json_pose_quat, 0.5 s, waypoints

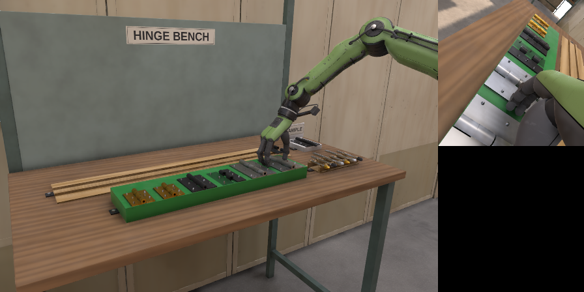R 526 -442 58, -7 -6 -100, 86 50 -9, 63, tips 15 8 124, 24 85 126, 6 87 126, -10 40 66. Base. Camera 743 630 431, -3 -96 -29, -100 2 2
{"arm": {"position": [0.526, -0.442, 0.058], "rotation": [0.016, -0.498, -0.866, 0.044], "gripper": 0.063, "thumb": [0.015, 0.008, 0.124], "index": [0.024, 0.085, 0.126], "middle": [0.006, 0.087, 0.126], "ring": [-0.010, 0.040, 0.066]}, "base": [0.000, 0.000, 0.000]}

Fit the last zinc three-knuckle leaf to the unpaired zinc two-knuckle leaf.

{"arm": {"position": [0.523, -0.448, 0.075], "rotation": [0.039, -0.490, -0.871, 0.028], "gripper": 0.060, "thumb": [0.015, 0.010, 0.124], "index": [0.024, 0.085, 0.125], "middle": [0.006, 0.083, 0.125], "ring": [-0.010, 0.040, 0.065]}}
